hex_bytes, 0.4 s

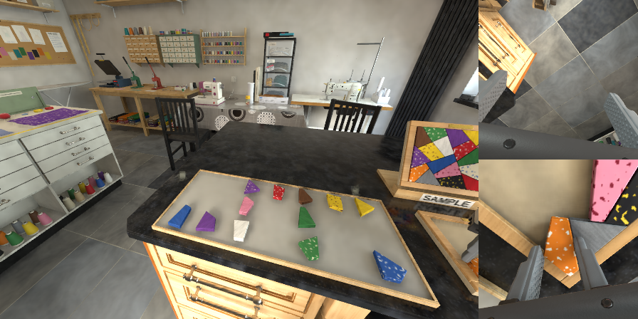R 515 379 210, 1 100 0, 65 0 -76, 35. L -312 -16 -30, 0 100 0, -92 0 -39, 110. Base. Head -23 31. Camera 416, 0 51 86, 100 0 0

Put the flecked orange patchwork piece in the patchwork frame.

7FF8008048008008008C5800800800800800800000800800800800800
